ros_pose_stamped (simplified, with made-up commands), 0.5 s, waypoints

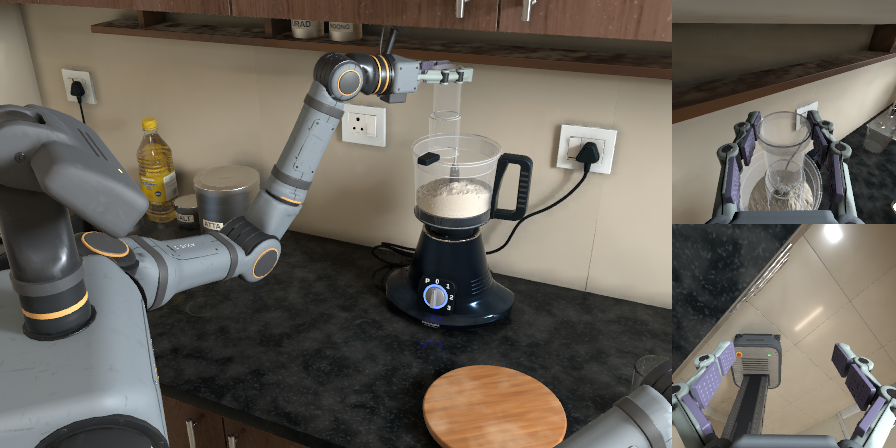R 641 -216 89, 0 0 -100, 0 -100 0, 106. L 710 441 500, 98 17 -11, 17 -98 0, 54. Camera 149 -611 801, 27 85 -45, 95 -32 -3
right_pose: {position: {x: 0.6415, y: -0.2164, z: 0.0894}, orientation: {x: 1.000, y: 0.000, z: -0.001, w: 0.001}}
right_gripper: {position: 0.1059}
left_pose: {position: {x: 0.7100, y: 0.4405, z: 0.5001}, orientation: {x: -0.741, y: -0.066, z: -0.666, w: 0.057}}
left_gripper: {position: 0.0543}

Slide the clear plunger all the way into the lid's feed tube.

right_pose: {position: {x: 0.6413, y: -0.2162, z: 0.0889}, orientation: {x: 1.000, y: 0.000, z: -0.001, w: 0.001}}
left_pose: {position: {x: 0.7101, y: 0.4402, z: 0.4985}, orientation: {x: -0.742, y: -0.061, z: -0.665, w: 0.055}}
left_gripper: {position: 0.0467}
